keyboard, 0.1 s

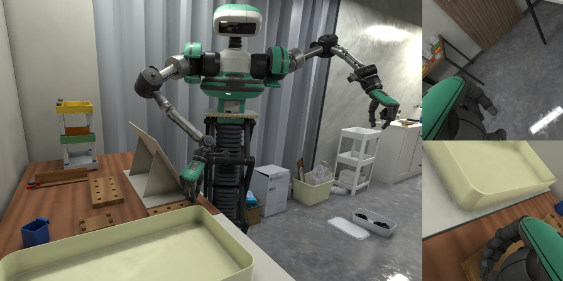R -48 435 807, 0 100 -2, -48 -2 -88, 12, tips 15 32 124, 24 58 125, 6 61 125, -10 40 61, -21 39 56. L 649 135 867, -1 100 0, -42 0 91, 11, tips 15 -28 124, 16 -65 125, 6 -43 74, -10 -41 66, -21 -39 60. Base. Camera 479, 1 25 97, 100 -4 0

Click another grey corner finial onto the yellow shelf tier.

R> x12
